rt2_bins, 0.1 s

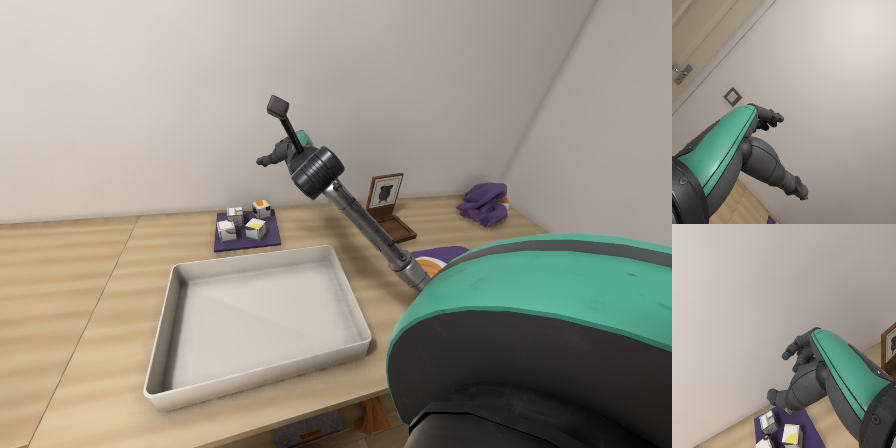R 575 -394 1062, 88 13 -46, 26 -94 24, 33, tips 15 14 125, 15 79 125, 6 44 74, -10 40 66, -22 39 60. L 554 212 1337, 28 -96 3, -94 -28 -19, 96, tips 15 12 123, 21 -106 124, 4 -106 125, -13 -107 122, -28 -104 102. Base. Head -48 31. Camera 127 -67 1286, 49 -64 -59, -74 -66 11

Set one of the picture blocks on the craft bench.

0 141 122 110 130 143 117 170 128 128 128 128 128 128 128 128 128 128 128 128 128 128 128 128 128 128 128 128 128 0 128 128 128 128 128 128 128 128 128 128 128 128 128 128 128 128 128 128 128 128
